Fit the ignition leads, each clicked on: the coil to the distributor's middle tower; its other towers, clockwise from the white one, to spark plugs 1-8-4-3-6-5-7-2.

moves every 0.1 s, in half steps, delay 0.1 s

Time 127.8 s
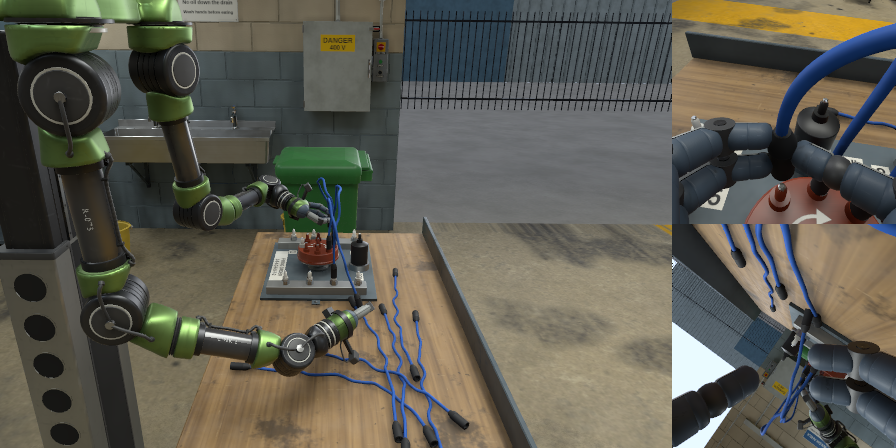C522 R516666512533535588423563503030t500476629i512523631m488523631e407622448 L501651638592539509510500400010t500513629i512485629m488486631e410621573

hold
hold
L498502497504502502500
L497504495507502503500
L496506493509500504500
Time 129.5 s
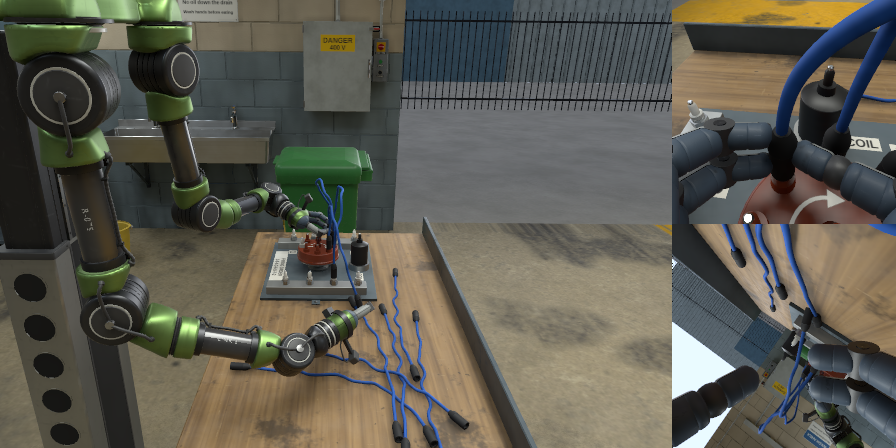C522 R516666512533535588423563503030t500476629i512523631m488523631e407622448 L500660637590541512509509401010t500513629i512485629m488486631e410621572

L501542497t500483489i500514491m500520485
L499540498t500479482i500515492m500519488
hold
L499526498t500480484
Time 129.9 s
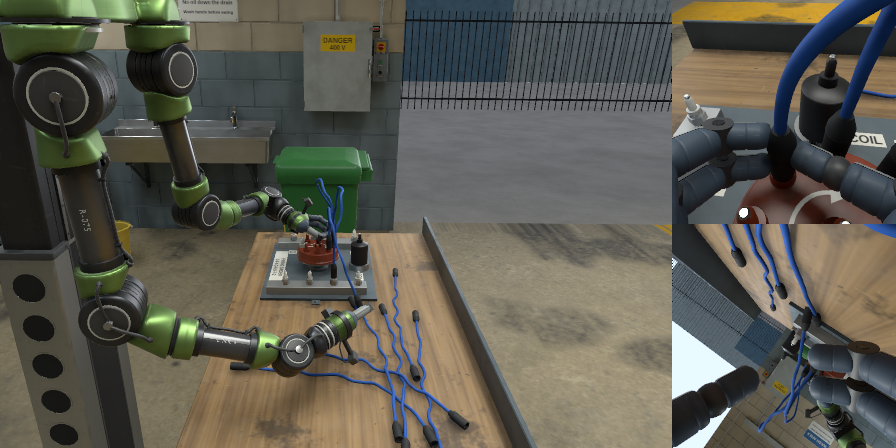C522 R515666512533535588423564503030t500476629i512523631m488523631e407622448 L500663637591540513509510401010t500512627i512485629m488486631e411620573

L499520498
L497512499
L496502498
hold
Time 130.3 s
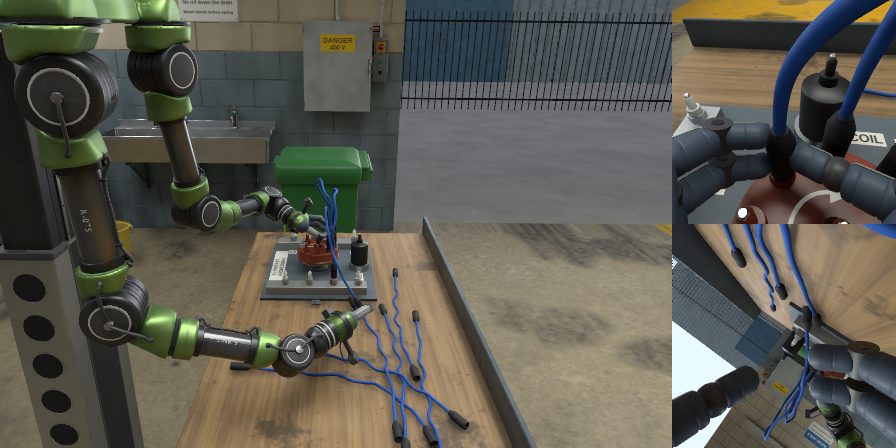C522 R516666512533535588423564503030t500476629i512523631m488523631e407622448 L500663637590541513510510401010t500511627i512484629m488485631e410621572

L496502498
hold
hold
Lt500485490i500512495m500516492
